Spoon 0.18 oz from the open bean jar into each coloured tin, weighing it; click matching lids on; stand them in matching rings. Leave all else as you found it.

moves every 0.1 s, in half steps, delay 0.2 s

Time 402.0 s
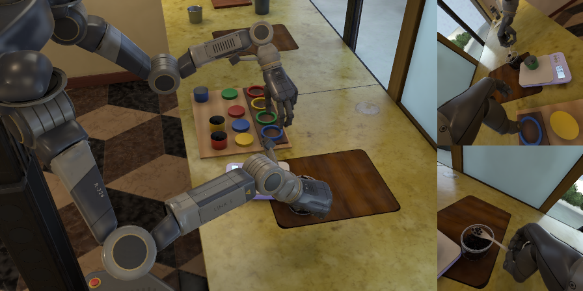C539 R546705439505597525599492510000t518535606i519554608m505534596r490542559l478540553e453664378 L531696513500600500449500586065t515493625i524413626m506413626r490460566l479461559e448673536

L471516387500450500500
L474514394499456498500
L477510407497466499500
L483506433498480501500
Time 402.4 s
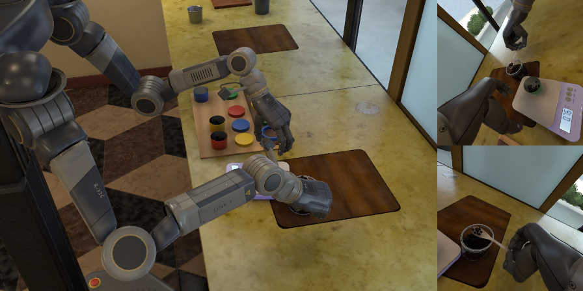C539 R546705439505597525599492510000t518535606i519554608m505534596r490542559l478540553e453664378 L525700485500600501419500559065t515493625i524413626m506413626r490460566l479461559e439681525

L491502461500492500500
L495500484
hold
R498498501
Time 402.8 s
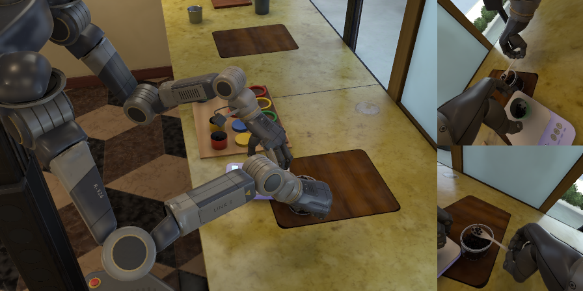C539 R546705439505597525599492510000t518535606i519554608m505534596r490542559l478540553e453664378 L523701474500600500414500551065t515493625i524413626m506413626r490460566l479461559e438681521

hold
hold
L497498502
L497504502
L495514503
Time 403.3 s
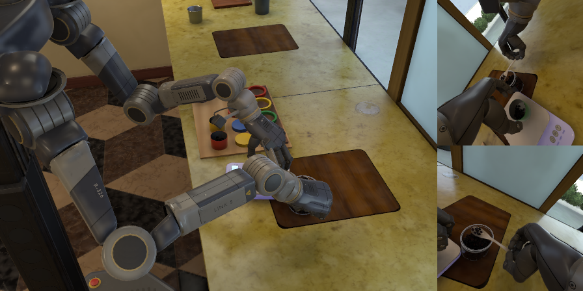C539 R546705439505597525599492510000t518535606i519554608m505534596r490542559l478540553e453664378 L523701474500600500414500551065t515493625i524413626m506413626r490460566l479461559e438681521

L496526505
L498538504
L497540502
L496528500
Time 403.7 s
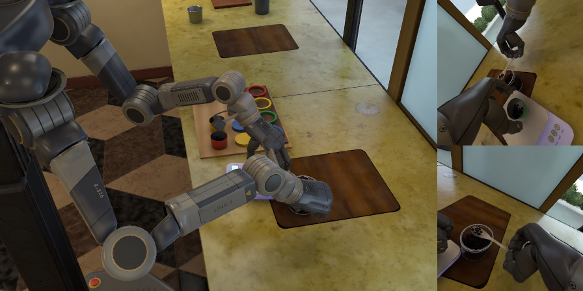C539 R546705439505597525599492510000t518535606i519554608m505534596r490542559l478540553e453664378 L523705475500600500414500551065t515493625i524413626m506413626r490460566l479461559e436683521

L497514502
hold
L498498501
hold
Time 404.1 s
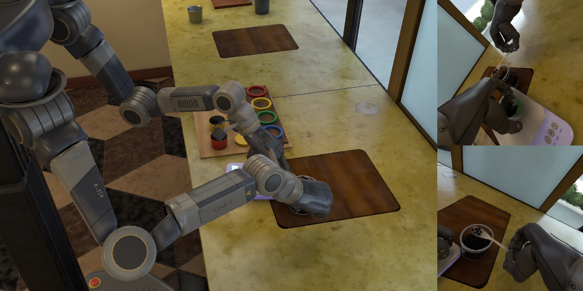C539 R546705439505597525599492510000t518535606i519554608m505534596r490542559l478540553e453664378 L522711475500600500414500551065t515493625i524413626m506413626r490460566l479461559e434684522

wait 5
Lt500498500i500504500m500505500
hold
Li500504500m500505500
Lt500498500i500504500m500505500
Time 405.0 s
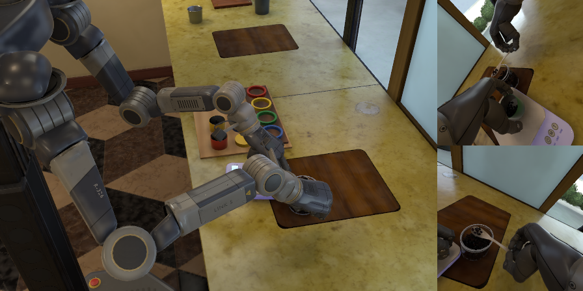C539 R546705439505597525599492510000t518535606i519554608m505534596r490542559l478540553e453664378 L522711475500600500414500551060t515492625i524417626m506418626r490460566l479461559e434684522

Li500505500m500505500
Lt500498500i500505500m500506500
Lt500498500i500505500m500506500
Lt500497500i500506500m500506500
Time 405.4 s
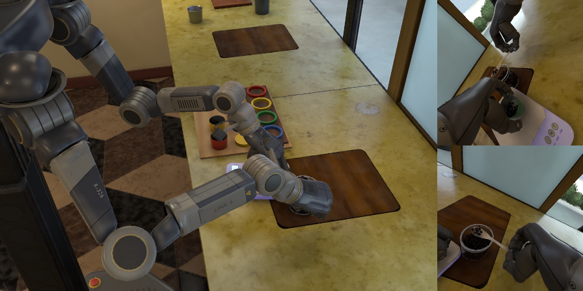C539 R546705439505597525599492510000t518535606i519554608m505534596r490542559l478540553e453664378 L522711475500600500414500551052t515490625i524422626m506424626r490460566l479461559e434684522

Li500506500m500506500
Lt500502500i500506500m500501500
Li500506499
Lt500496499i500502499m500503498
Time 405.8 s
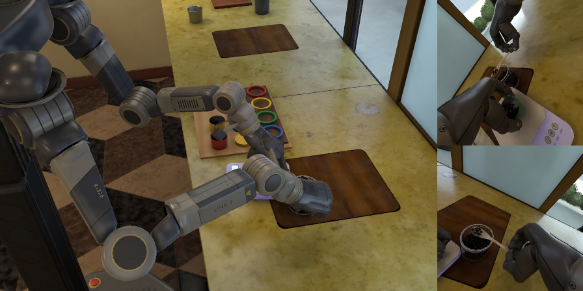C539 R546705439505597525599492510000t518535606i519554608m505534596r490542559l478540553e453664378 L522711475500600500414500551048t515491625i524428626m506428626r490460566l479461559e434684522

Lt500489499i499502499m500505498r500499498l500499498
Lt501485498i499503499m500507498r500500497l501500497
L497492502t501487499m500506499r500500497l501499497
L498486504t501487499i499507499m500508498r500500497l501499497
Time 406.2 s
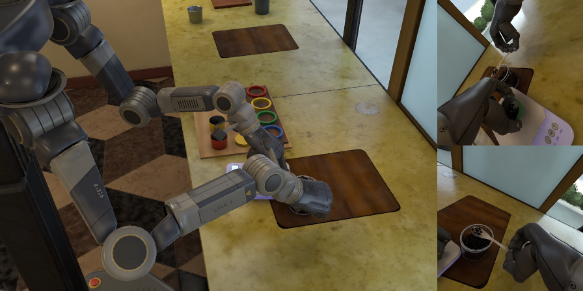C539 R546705439505597525599492510000t518535606i519554608m505534596r490542559l478540553e453664378 L522711475500600500414500551046t515489624i524429625m506428625r490460563l479461557e434684522

L495474510t500488499r500500497
L488462526r500500497l500500498
R497498502 L478460548
L466470576500502500500r500499497l500500498
